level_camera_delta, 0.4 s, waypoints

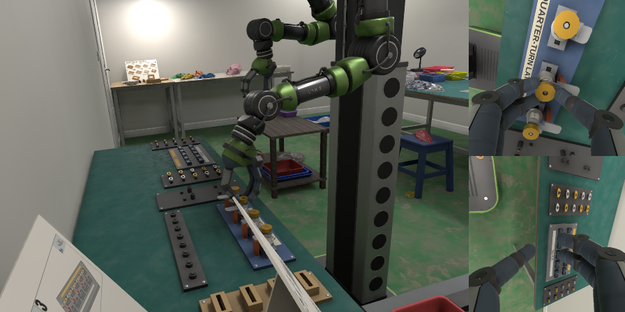R 52 201 1297, -42 88 -22, -78 -48 -40, 26, tips 0 -22 145, 12 21 147, -12 21 147. L -2 379 814, 1 100 1, -88 1 -48, 16, tips 0 17 145, 12 -17 147, -12 -15 147. Base. Camera 450, -2 31 95, 100 6 0

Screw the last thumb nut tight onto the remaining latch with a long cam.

R500500500500500500499t500501500i500500500m500500500 L501500500501460499507t500505500i500496500m500495500 B500500499
